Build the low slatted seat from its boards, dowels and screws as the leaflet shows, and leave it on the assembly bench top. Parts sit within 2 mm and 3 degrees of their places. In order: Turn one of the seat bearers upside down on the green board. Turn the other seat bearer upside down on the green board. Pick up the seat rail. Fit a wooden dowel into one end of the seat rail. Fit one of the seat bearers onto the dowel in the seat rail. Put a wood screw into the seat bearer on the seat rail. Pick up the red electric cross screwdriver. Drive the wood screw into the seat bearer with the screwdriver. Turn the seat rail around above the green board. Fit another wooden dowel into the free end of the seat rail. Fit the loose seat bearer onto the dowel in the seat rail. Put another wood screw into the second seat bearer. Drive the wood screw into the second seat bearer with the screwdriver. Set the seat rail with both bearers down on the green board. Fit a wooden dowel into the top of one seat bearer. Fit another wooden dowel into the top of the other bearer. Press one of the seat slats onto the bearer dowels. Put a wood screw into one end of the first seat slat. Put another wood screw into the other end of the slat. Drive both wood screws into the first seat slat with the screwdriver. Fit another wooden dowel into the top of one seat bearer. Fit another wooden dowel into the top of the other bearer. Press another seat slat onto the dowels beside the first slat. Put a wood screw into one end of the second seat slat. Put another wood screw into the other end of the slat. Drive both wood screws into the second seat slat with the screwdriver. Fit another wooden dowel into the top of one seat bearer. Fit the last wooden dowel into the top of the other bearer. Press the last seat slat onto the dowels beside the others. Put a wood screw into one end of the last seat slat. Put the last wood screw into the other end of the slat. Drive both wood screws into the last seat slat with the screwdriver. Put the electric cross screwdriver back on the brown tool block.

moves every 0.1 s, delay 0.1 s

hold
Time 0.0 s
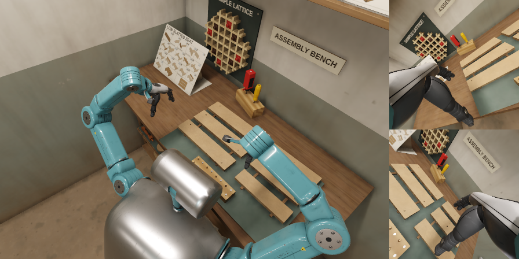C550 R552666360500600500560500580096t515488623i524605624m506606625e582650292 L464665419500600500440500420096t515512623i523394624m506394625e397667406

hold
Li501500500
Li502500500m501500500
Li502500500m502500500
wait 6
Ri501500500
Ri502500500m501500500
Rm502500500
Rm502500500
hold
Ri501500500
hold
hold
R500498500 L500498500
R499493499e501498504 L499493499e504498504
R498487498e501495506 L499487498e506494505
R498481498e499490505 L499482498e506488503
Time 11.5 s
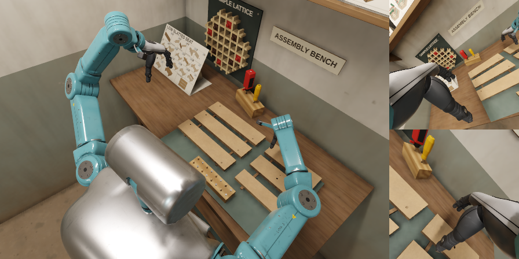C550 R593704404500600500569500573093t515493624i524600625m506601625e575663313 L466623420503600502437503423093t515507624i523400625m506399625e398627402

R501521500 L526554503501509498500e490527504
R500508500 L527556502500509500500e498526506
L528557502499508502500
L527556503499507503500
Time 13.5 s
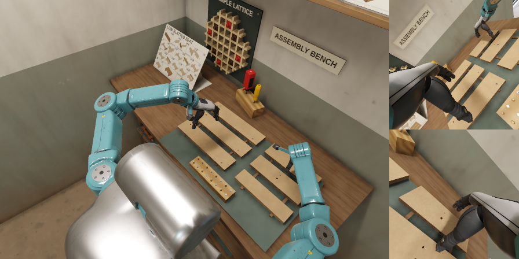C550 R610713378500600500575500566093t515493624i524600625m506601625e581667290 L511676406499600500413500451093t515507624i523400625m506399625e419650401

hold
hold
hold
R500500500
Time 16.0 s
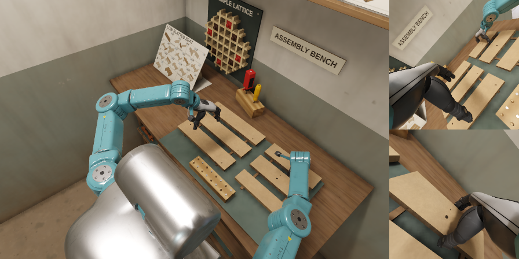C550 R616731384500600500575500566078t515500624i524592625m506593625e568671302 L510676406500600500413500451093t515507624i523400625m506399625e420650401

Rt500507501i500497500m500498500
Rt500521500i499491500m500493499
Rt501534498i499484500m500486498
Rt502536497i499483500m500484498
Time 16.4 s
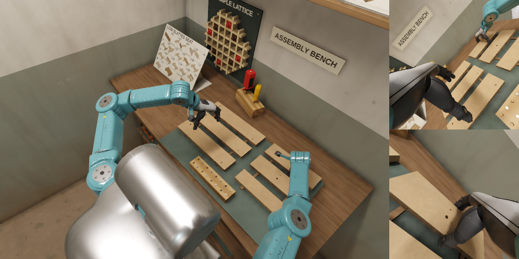C550 R616731384500600500575500566075t515501625i524591625m506591625e568671302 L510676406500600500413500451093t515507624i523400625m506399625e420650401

Rt502536496i499481500m500483498
Rt502535496 L503498501497499498500
L508495502492497496500
R500495501 L513491504486495493500
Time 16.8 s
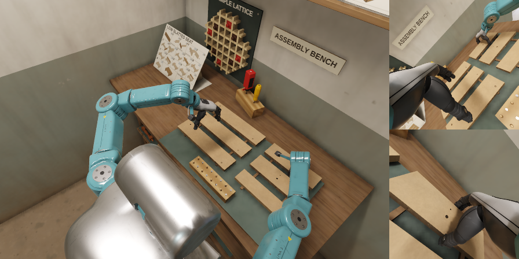C550 R616731384500600500575500566074t515502625i524591625m506591625e568671302 L511676406502600497413500450093t515507624i523400625m506399625e420650401

R500486501 L517489505481493491500
R499473501501500501500 L519487506479492489500
R497463500502500503500 L520487506478491488500
R490457501506501508500 L521487506477491488500
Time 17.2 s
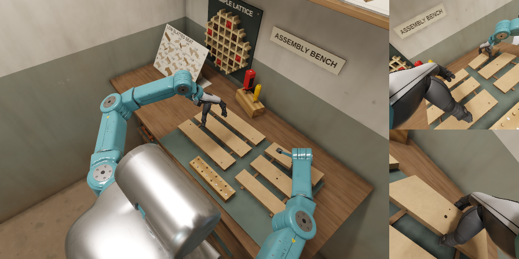C550 R616724384499600500575500566074t515502625i524591626m507591625e571670300 L519671408516594471418496442093t515507624i523400625m506399625e423652401

R481455503510503515500 L521487505476491488500
R475457505514503519500e519492481 L522487505476491488500
R472461506515503522500e515496481 L521488505477490488500
R470465505516504523500e514502483 L521488505477490488500
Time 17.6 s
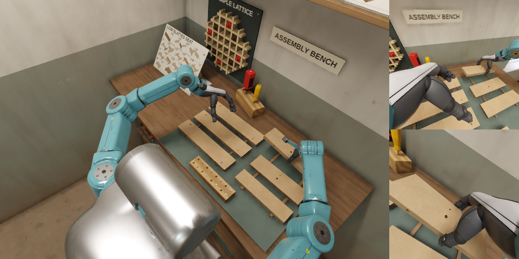C550 R607706386479596516577506563074t515502625i524591626m507591625e578666293 L529664409537575445425488435093t515507624i523400625m506399625e428655402

R469467505516504524500 L522489505477491488500
R470467506516504523500 L522488504477491487500
R470467506516504523500 L522489503477491487500e507510499
R469468506516504523500 L520490503477491488500
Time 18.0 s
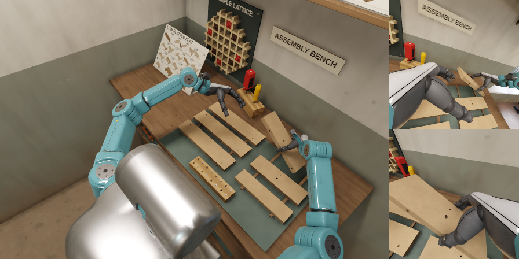C550 R593691390452579538577517561074t515502625i524591626m507591625e583668287 L539658410556545430431478431093t515507624i523400625m506399625e432660402

R469468506516503523500 L519490503479491489500
R470469506516503523500 L518492502481492491500
R469469506516504523500t504535496 L516493501484494492500
R469470506515504522500 L513493501486495493500
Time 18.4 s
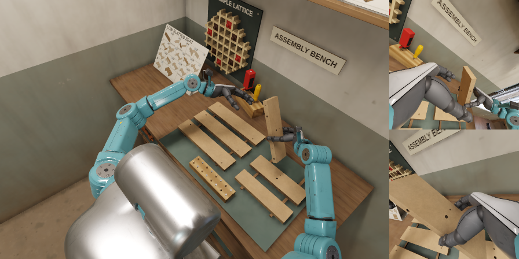C550 R579677393433548556573528563074t514502625i524591625m506591625e584674283 L547653411568515429435467431093t515507624i523400625m506399625e435664401

R471472506515503520500 L510494501489495494500
R474476506513503518500 L506496501493497496500
R478479505511503516500e494513501 L503499500497499498500
R481482504509502513500
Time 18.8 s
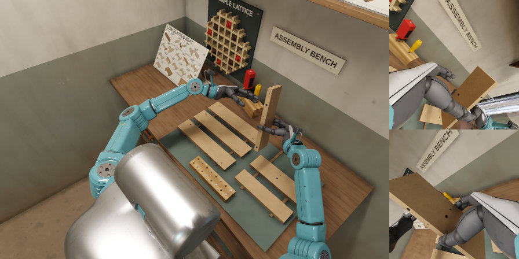C550 R568665396427516566567535565074t516502625i524591625m506591625e581682282 L551651412573500431436463433093t515507624i523400625m506399625e437667401

R485486503508501510500
R489491502505501507500
hold
R499499500501500501500
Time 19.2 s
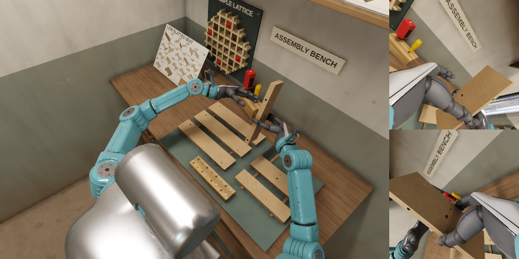C550 R562659397427500569564538567074t516502625i524591625m506591625e579685283 L551651412573500431436463433093t515507624i523400625m506399625e437667401

R500499500
hold
hold
hold
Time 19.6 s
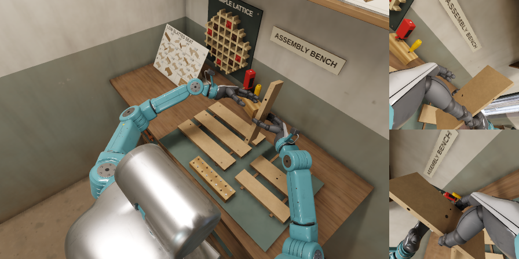C550 R562659397427500569563537568074t516502625i524591625m506591625e578686283 L551651412573500431436463433093t515507624i523400625m506399625e437667401

hold
L509501491499499500500
L518501483499499499500
L523500478
L521500480500499499500
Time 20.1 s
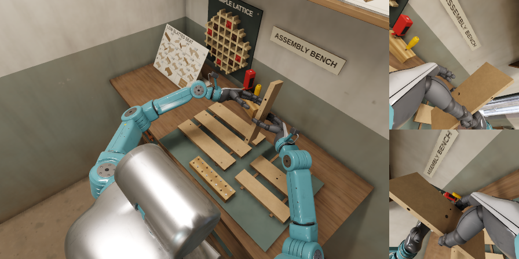C550 R562659397427500569563537568074t516502625i524591625m506591625e578686283 L556651407573499432437463432093t515507624i523400625m506399625e439667401

L517500484
L513500487e508494500
L508499493
L503500497
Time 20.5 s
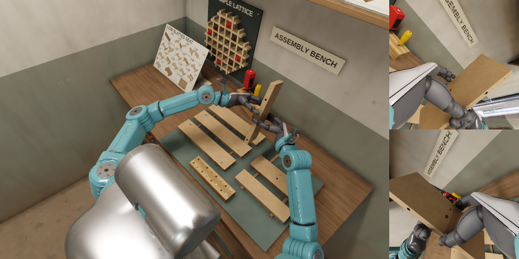C550 R562659397427500569563537568074t516502625i524591625m506591625e578686283 L563651401574499432437463432093t515507624i523400625m506399625e444666400

hold
hold
hold
Lt500495500i501505500m500505500
hold
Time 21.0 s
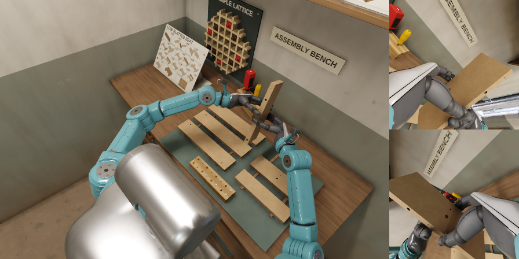C550 R562659397427500569563537568074t516502625i524591625m506591625e578686283 L563651401574499432437463432092t515507624i523400625m506399625e444665400

Lt500496500i500505500m500505500
Lt500496500i500505500m500505500
Lt500496500i500505500m500505500
Lt500498500i500505500m500505500
